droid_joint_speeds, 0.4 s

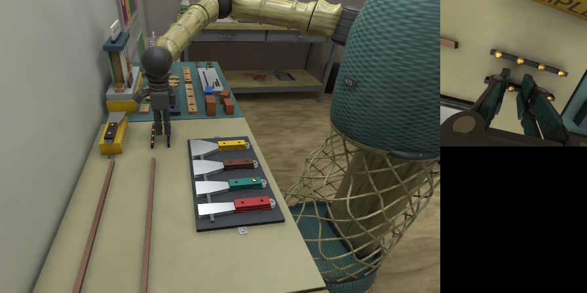R joints 96 38 73 97 93 76 -118, 780 -139 50, 0 0 -100, -7 -100 0, 23. Torso joints 661. Base. Camera 778 635 523, -21 -78 -59, -97 23 4

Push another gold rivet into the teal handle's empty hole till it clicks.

[-0.03, -0.01, -0.02, -0.01, -0.03, -0.04, 0.00, 0.82, 0.000, 0.000, 0.000, 0.000]
